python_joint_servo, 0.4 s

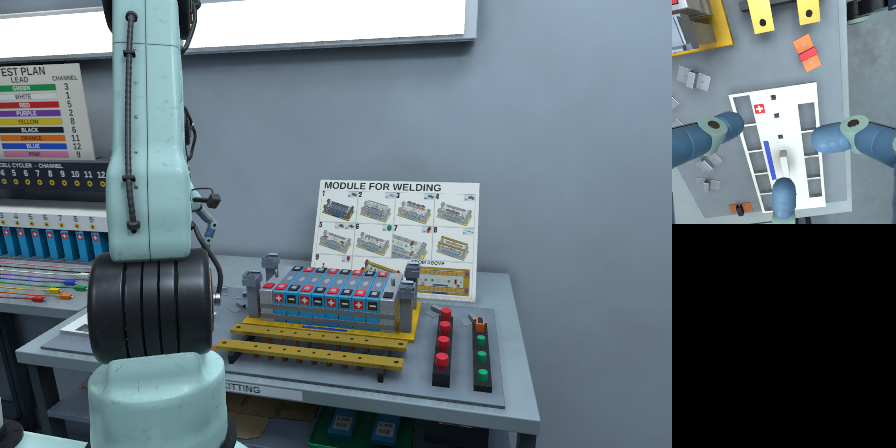R joints -30 13 108 -6 52 -106, 374 217 199, 0 -1 -100, -76 65 0, 51, tips 0 -41 143, 26 15 133, -26 15 133. Torso joints 272. Base. Camera -449 -319 526, 93 24 -28, 25 -97 -3
arm.servo_j([-0.528, 0.228, 1.893, -0.098, 0.911, -1.854])
arm.gripper.move(0.051)
arm.move_thumb(0.000, -0.041, 0.143)
arm.move_index(0.026, 0.015, 0.133)
arm.move_middle(-0.026, 0.015, 0.133)
torso.move(0.272)
base.move(0.000, 0.000, 0.000)

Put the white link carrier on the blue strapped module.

arm.servo_j([-0.626, 0.404, 1.788, -0.117, 0.845, -2.035])
arm.gripper.move(0.034)
arm.move_thumb(0.000, -0.027, 0.133)
arm.move_index(0.021, 0.012, 0.132)
arm.move_middle(-0.021, 0.012, 0.132)
